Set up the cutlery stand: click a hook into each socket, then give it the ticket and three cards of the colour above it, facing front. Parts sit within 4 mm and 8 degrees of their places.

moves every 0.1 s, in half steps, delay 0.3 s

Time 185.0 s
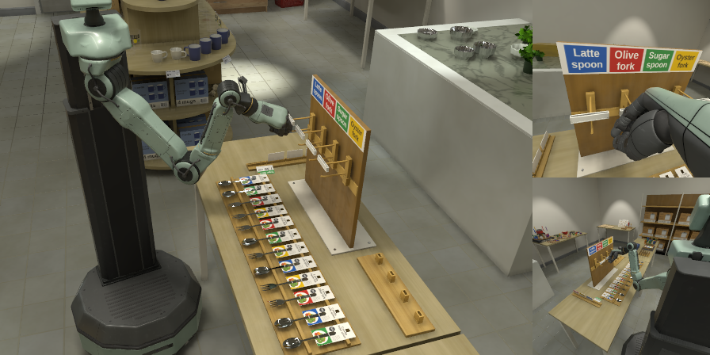C534 R516718653519585549597492477000t519550648i530564650m508564649r486551568e438750639

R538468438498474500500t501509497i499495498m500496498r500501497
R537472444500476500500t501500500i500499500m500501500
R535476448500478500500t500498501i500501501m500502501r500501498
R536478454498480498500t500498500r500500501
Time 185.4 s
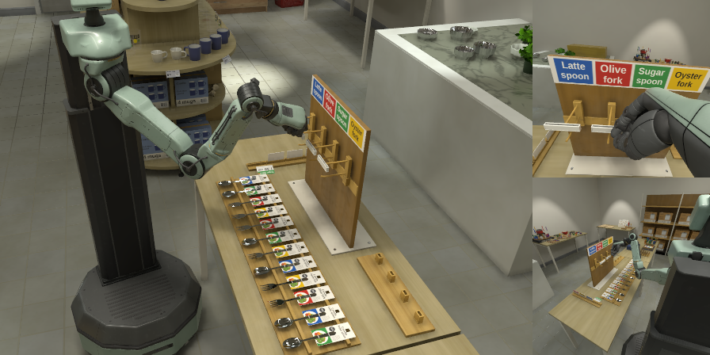C534 R526709636505586551600492503000t519553647i530562649m508563648r486550572e446733624

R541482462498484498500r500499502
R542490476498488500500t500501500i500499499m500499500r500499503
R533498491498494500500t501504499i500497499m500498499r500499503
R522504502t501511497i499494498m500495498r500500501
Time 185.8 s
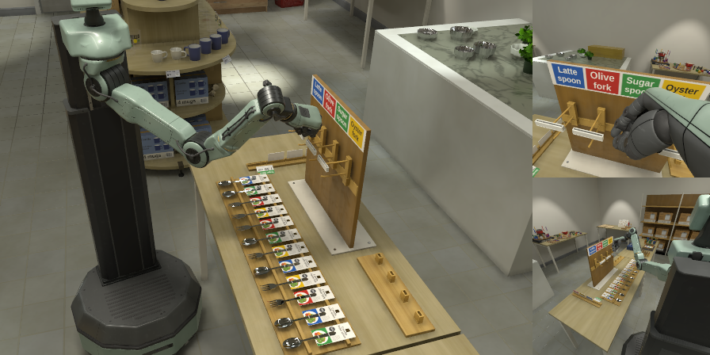C534 R533703624495586551597493522000t519551648i531564650m508564649r486551569e451716615

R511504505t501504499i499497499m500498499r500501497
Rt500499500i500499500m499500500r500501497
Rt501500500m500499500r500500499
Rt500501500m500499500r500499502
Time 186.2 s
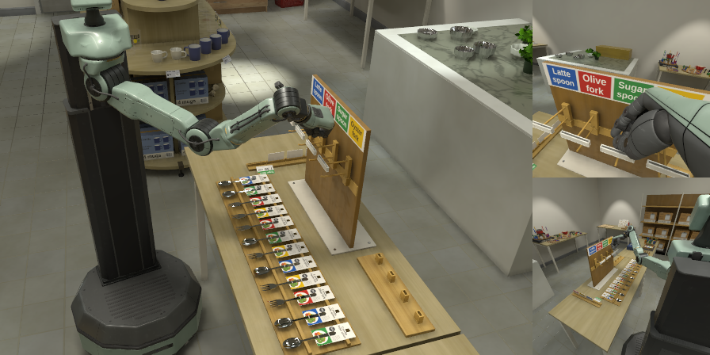C534 R540702621491586550596493528000t520552647i531563650m508564649r486550572e455705614

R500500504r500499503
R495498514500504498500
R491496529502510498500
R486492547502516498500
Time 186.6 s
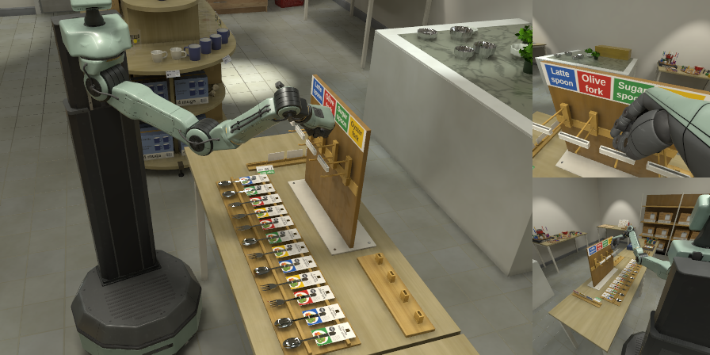C534 R541702621492586550596493527000t520551648i531563650m508563649r486550570e455705614

R484490562502520496500
R480488570502524496500
R479488576504526496500r500500501
R478486582504526496500
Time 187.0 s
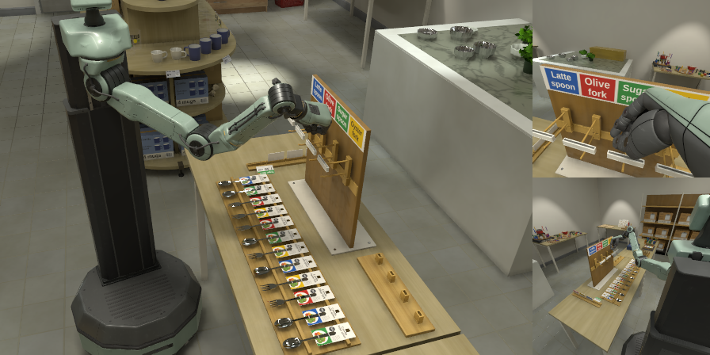C534 R539702627497586551598491520000t519551648i531563650m508563649r486550572e454713617

R474484591504528496500
R473482599503532494500
R472484605503534494500
R472484607503534494500
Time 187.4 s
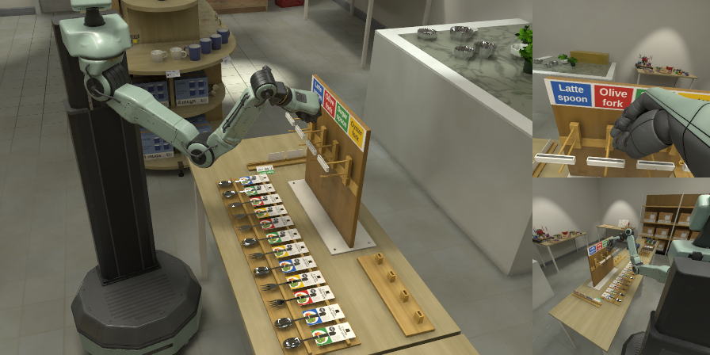C534 R535699644511585551599487500000t519551648i531563650m508563649r486550573e452726628

R472484607503534494500
R474486605504534496500
R481498598504532498500t501500500i499500500m500501500
R490516591502530498500t500494500i500505500m500505500r500499503
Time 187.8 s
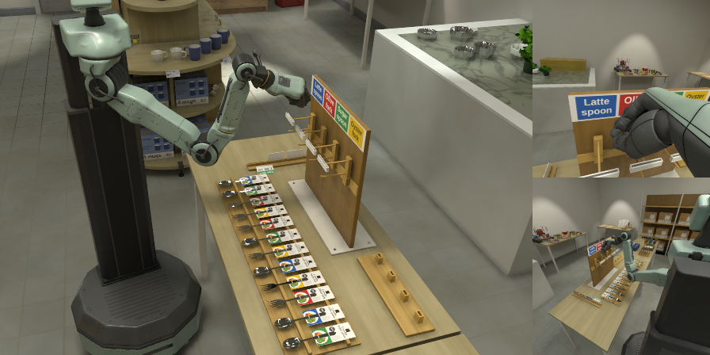C534 R530695667529582549595482474000t519551648i531563650m508563649r486550573e452735647

R505542578502528500500t500490500i501509500m500509500r500499506
R518566567504526504500t500489501i500509500r500499506
R525580558504522504500
R529586554504522504500
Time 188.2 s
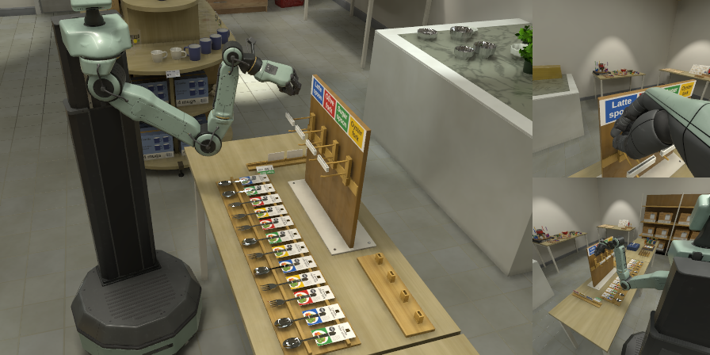C534 R526695688543580542584480450000t520550648i531564650m508565649r486549574e449740672

R529590554504522504500t500499500
R529590554504522504500
R529590552504522504500
R531590551504522504500
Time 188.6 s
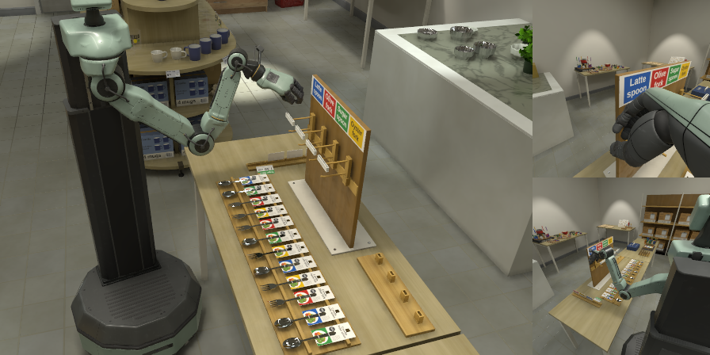C534 R531711701548580537574485435015t519539649i531573650m508573649r486548580e439748684

R531590553504520504500
R529590554504520504500
R529588552504522504500
R529588552506522503500
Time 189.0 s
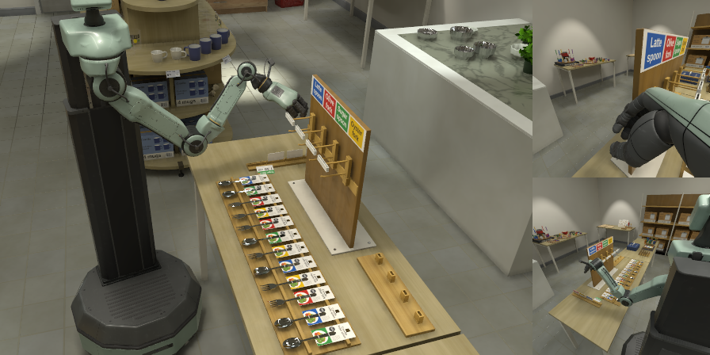C534 R537731713552580531563489423015t520539649i531573650m508573649r486549580e432753691

R529584552506520503500
R527580548504520504500
R524572544504518504500
R521564536504516504500
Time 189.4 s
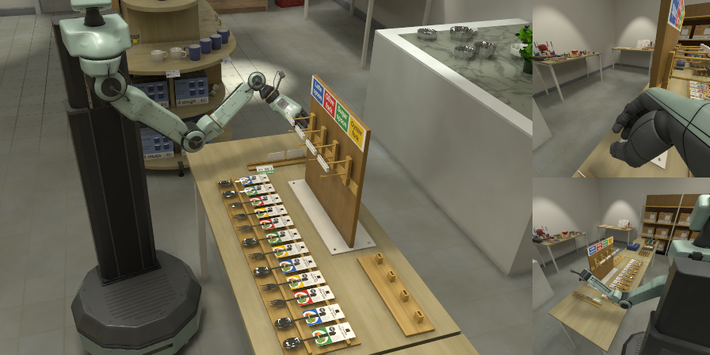C534 R544751724554581525549494413015t520539649i531573650m508573649r486549580e430751697

R519556532504514504500
R521550530504512504500
R522546524502508502500
R522542516502504502500
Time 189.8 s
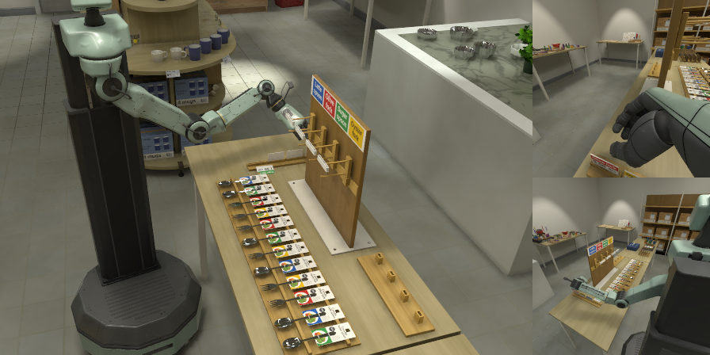C534 R549768734555581520537498407015t520539649i531573650m508573649r486549580e433744704

R517532510502502502500
R509514505
R500502502500500500500
hold
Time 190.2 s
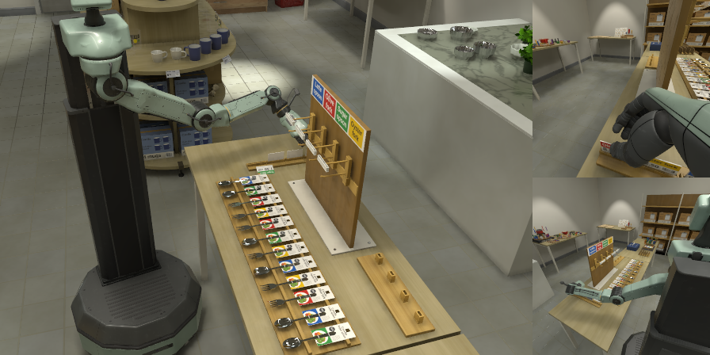C534 R554779739555582518530500405015t520539649i531573650m508573649r486549580e439734709

hold
R500518496
R501536494
R501536494
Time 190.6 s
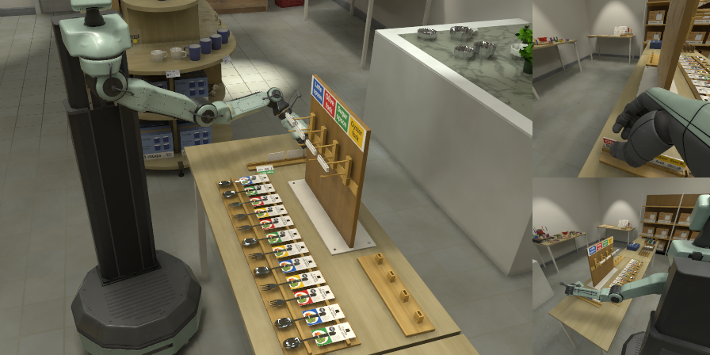C534 R555781740555582517530500405015t520539649i531573650m508573649r486549580e440731710

R500524498t500502500i500498500m500499500
R498512500t500505500i500495500m500496500
R498508500t500505500i500495500
Rt500505500i500494500m500496500
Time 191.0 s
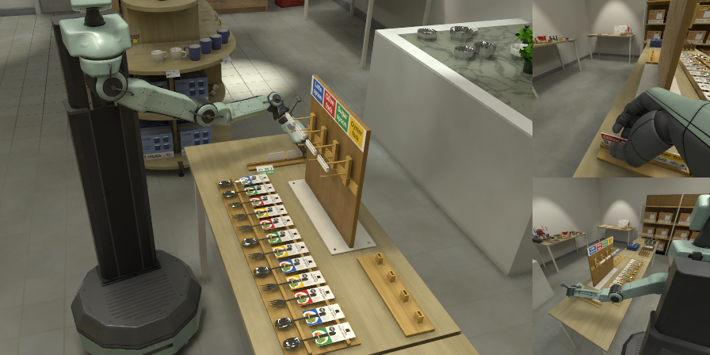C534 R555787739554582517530500405015t520539649i531573650m508573649r486549580e441731710

Rt500505500i500494500m500496500
Rt500505500i500494500m500496500
Rt500505500m500495501
Rt500501499m500501500
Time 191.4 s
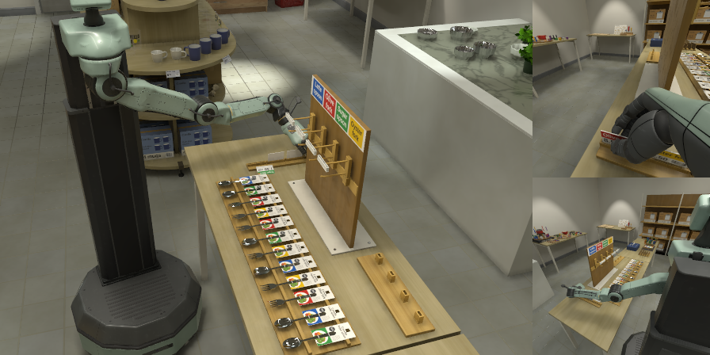C534 R555788739554582517530500405005t520544649i531568650m508569650r487548578e441730710

Rt500508497i499495498m500498498r500501500
R500504500498502498500t501516494i498492496m499495496r500500497
R500498500496502496500t502520492i497490496m499492496r500500497
R500486500491502495500r500500497
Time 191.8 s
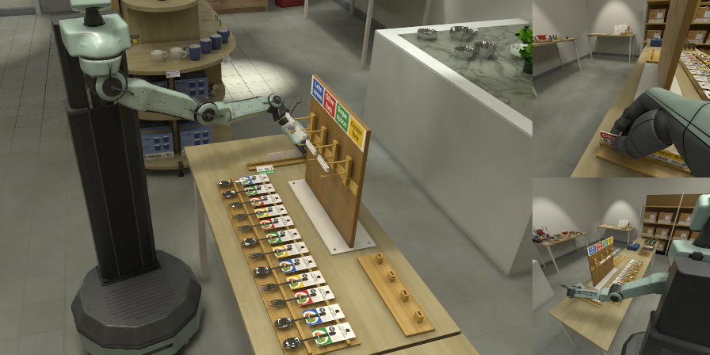C534 R555788739554582517530500405000t520546650i531564651m508565651r487548579e441730710

R498474500490504497500t501513496i498492497m500496498r500500497
R498472500t501512496r500500497
R500476500498502498500r500501497
Ri499493497r500501497
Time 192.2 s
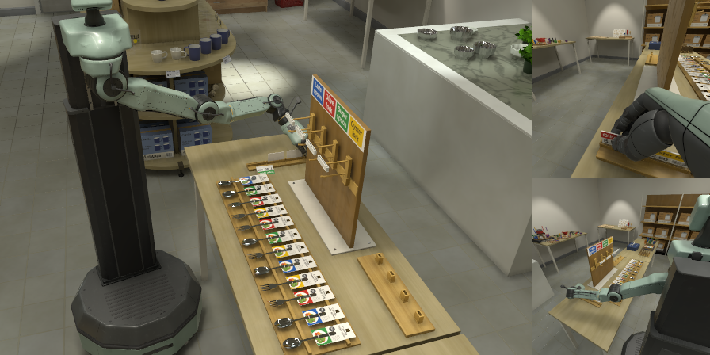C534 R555787739556582514529496404000t520548648i530564651m508564649r487549575e441728711

hold
Rr500501497
R500498500
hold
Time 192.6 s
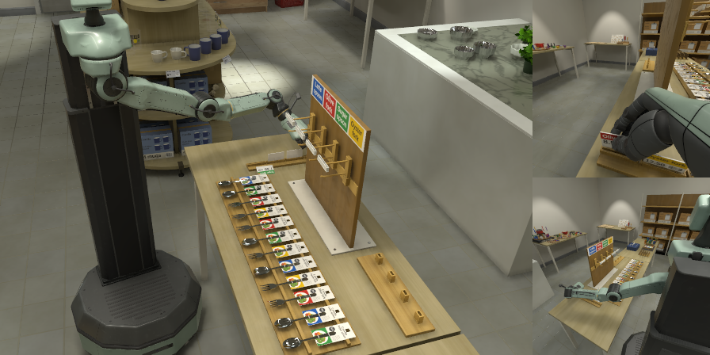C534 R555782739557582510527493404000t519548648i531563650m508565649r487550571e442726713

Rt502513496r500501498
R500494500
R500486500
R498472498500498500500
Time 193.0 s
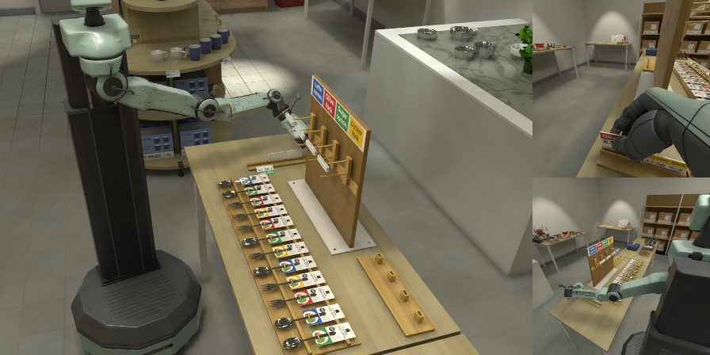C534 R555782739557582510527493404000t519548648i531563650m508565649r487551569e442726713

R495456492498496500500
R493448487498494500500t502513495i498492497m499494497
R488448481500492498500t502515494i497491497m499493497
R484450475498492498500t502517494
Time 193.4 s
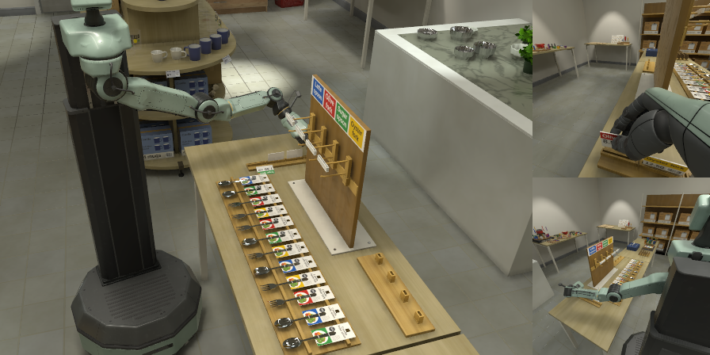C534 R555779739557582511528493404000t520548649i531563650m508565649r486551567e441728712

R481450474498490498500t502518493i497490496m500492496
R481446474498488498500
R479440468498488498500
R476430462498486498500
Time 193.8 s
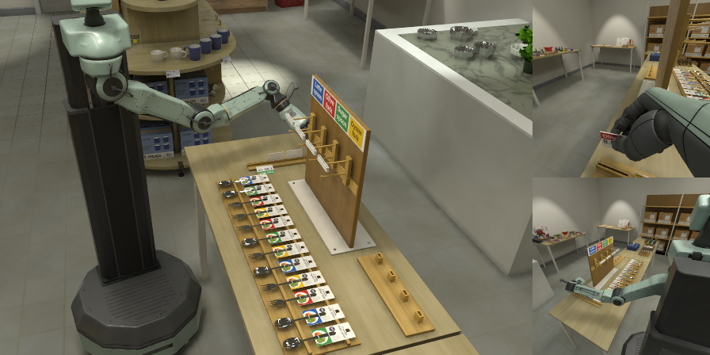C534 R553767735556582513533492406000t519548648i531563650m508565649r486551567e437738707

R472422458496482498500
R469414453496480498500
R467408449496480498500
R467404449496480498500
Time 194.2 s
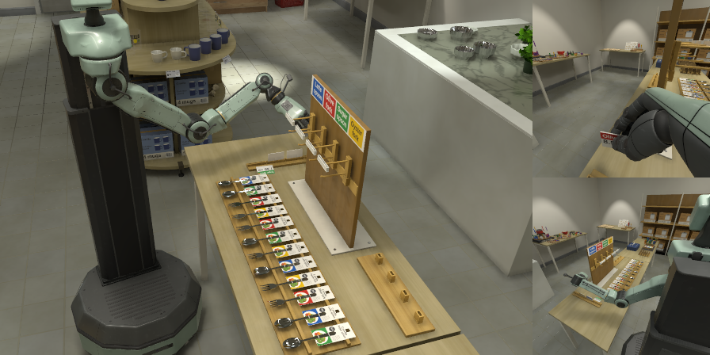C534 R548754728556581517542490410000t519548648i530563650m508565649r486551567e433746702

R469406451498480498500
R469406451498480498500
R469406449496478498500
R469408447496478498500
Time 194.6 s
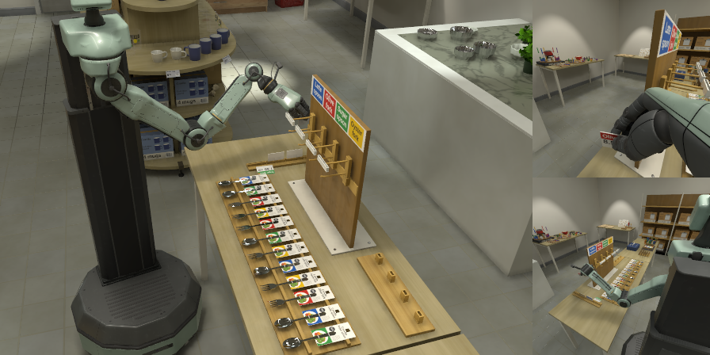C534 R541734717554581523555487418000t519548648i530563650m508565649r486551567e433750696

R475420444496476500500
R480440440498472502500
R490460431498468504500
R497478422499466506500
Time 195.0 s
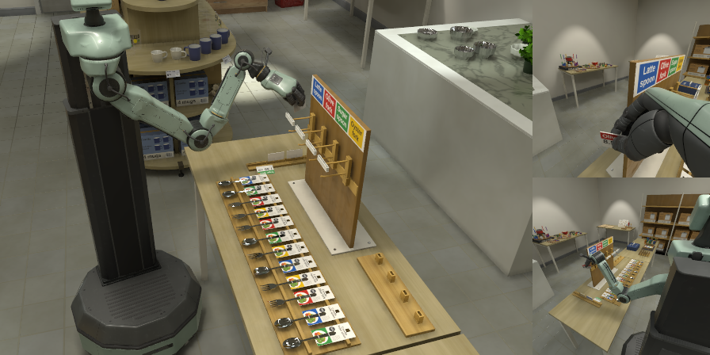C534 R534713706551581530568484428000t519548648i530563650m508565649r486551567e438747690

R502488417499464508500
R502494417499462508500
R502496417499462508500
R503496419499462508500
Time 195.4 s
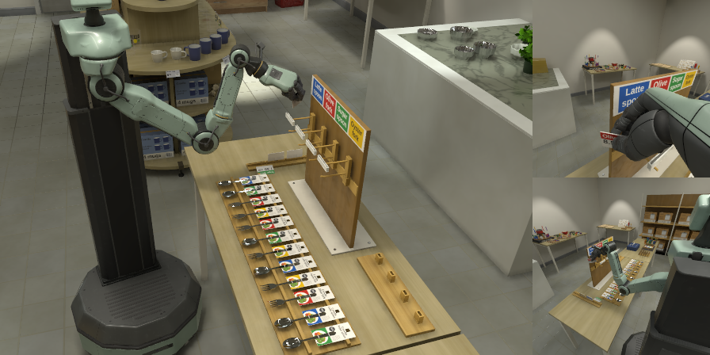C534 R531703692541583539583484447000t519548648i530563650m508565649r486551567e447742676

R503496419501462508500
R503496419501462508500
R502496417499462508500
R503496419499464508500
